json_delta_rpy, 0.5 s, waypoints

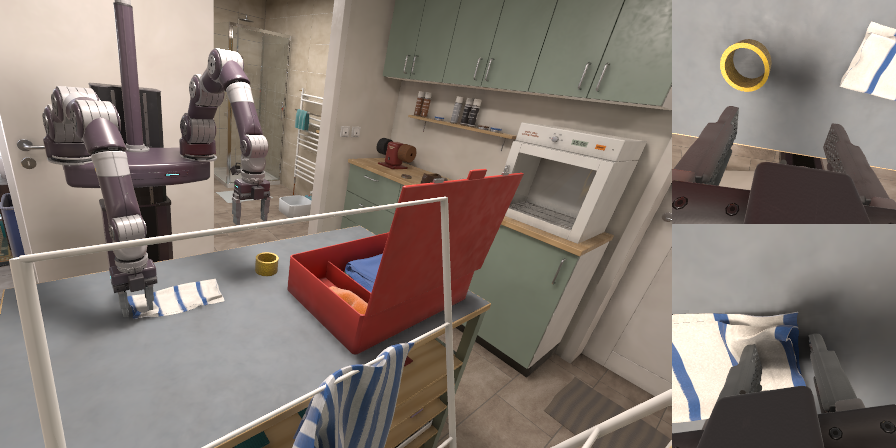R 521 -119 856, 0 1 -100, 0 -100 -1, 46. L 468 213 1040, -1 0 -100, 1 -100 0, 80. Base. Camera 1373 -227 1462, -70 61 -38, 61 78 13

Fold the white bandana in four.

{"right": {"position": {"x": -0.3, "y": 3.7, "z": -3.1}, "rotation": {"roll": 0.1, "pitch": -0.2, "yaw": 0.0}, "grip": 0.37}, "left": {"position": {"x": 0.0, "y": -0.1, "z": 0.0}}, "base": {"forward": 0.0, "left": 0.1, "turn_left": 0.0}}
